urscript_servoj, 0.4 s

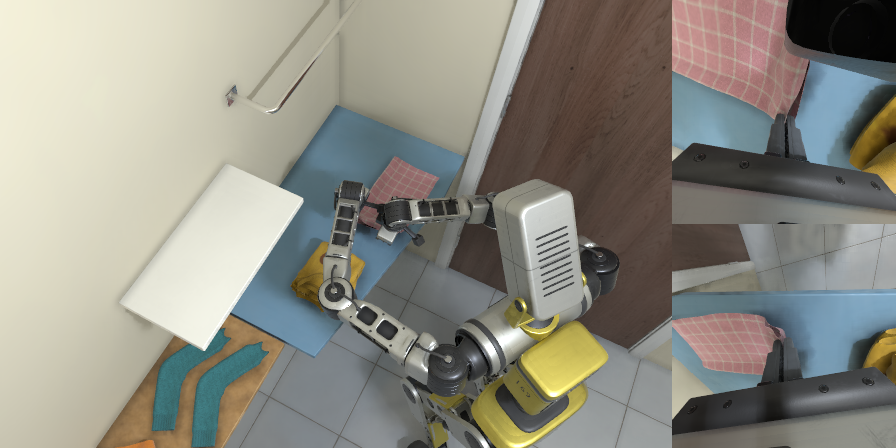R joints 71 -3 -69 75 48 -108 36, 494 42 61, 26 -15 -95, -46 85 -26, 2. L joints 82 23 -79 68 81 -78 -107, 591 98 61, 19 -20 -96, -47 84 -27, 2. Torso joints 326. Base. Camera -145 624 1554, 43 -27 -86, -53 -85 0
servoj([1.2472, -0.0564, -1.2034, 1.3075, 0.8302, -1.8793, 0.6336]) # right
rq_move(250) # right
servoj([1.4297, 0.4049, -1.3809, 1.1789, 1.4129, -1.3668, -1.8690]) # left
rq_move(251) # left
set_torso([0.326])
set_base([0.000, 0.000, 0.0000])

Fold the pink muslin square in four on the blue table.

servoj([1.2768, -0.0602, -1.2283, 1.2993, 0.8558, -1.8846, 0.6427]) # right
rq_move(255) # right
servoj([1.4353, 0.4057, -1.3764, 1.1812, 1.4166, -1.3698, -1.8675]) # left
rq_move(255) # left
set_base([0.000, 0.000, 0.0004])
